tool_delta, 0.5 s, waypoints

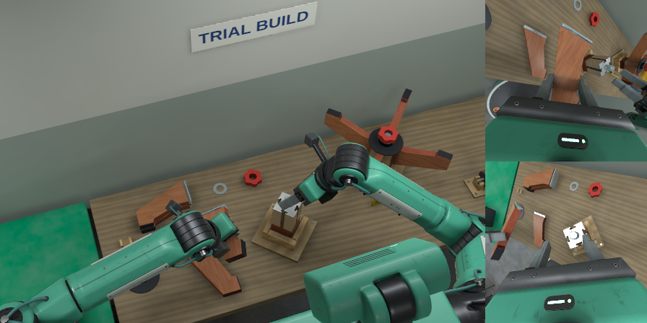R 143 1363 882, -51 85 16, 62 23 75, 65. L -18 1370 770, 30 86 42, 76 -48 44, 49. Base. Camera 2368, 1 81 58, 100 -2 0

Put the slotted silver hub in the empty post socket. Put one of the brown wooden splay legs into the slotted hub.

R549397479520493582485 L510535449469484497490 B500500500
